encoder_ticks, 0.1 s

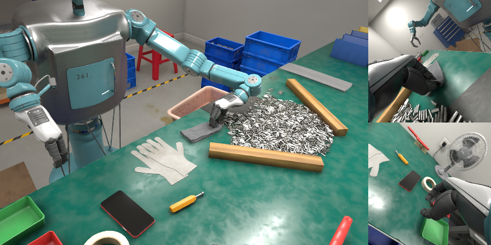R joints 115 74 -91 127 -113 73 -123, 518 -301 152, 0 1 -100, 100 0 0, 26, tips 15 26 124, 21 67 125, 4 67 125. L joints 68 33 -26 44 102 -105 -97, 572 276 19, -6 -43 -90, 13 89 -43, 1, tips 15 -35 124, 21 -51 126, 5 -51 126. Torso joints 157. Camera 1097 -456 640, -56 60 -57, 70 71 6
3356,2893,1015,3498,759,2876,651,26,15,26,124,21,67,125,4,67,125,2826,2421,1753,2546,3209,852,950,1,15,-35,124,21,-51,126,5,-51,126,157

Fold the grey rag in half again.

3356,2892,1016,3496,759,2876,651,26,15,27,124,21,67,125,4,67,125,2817,2423,1750,2569,3203,861,963,0,17,-50,119,20,-37,120,5,-45,122,157
